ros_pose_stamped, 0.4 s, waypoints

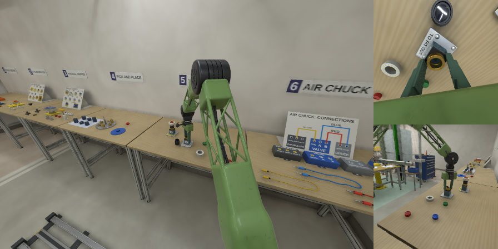R 892 122 62, 0 0 -100, 91 40 0, 46. Base. Camera 31 188 639, 88 -6 -46, -7 -100 0
pose: {position: {x: 0.8924, y: 0.1219, z: 0.0616}, orientation: {x: -0.546, y: -0.838, z: 0.000, w: 0.000}}
gripper: {position: 0.0458}
base: {forward: 0.0000, left: 0.0000, turn_left: 0.000}

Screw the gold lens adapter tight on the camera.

pose: {position: {x: 0.8917, y: 0.1217, z: 0.0623}, orientation: {x: -0.477, y: -0.879, z: 0.000, w: 0.000}}
gripper: {position: 0.0278}
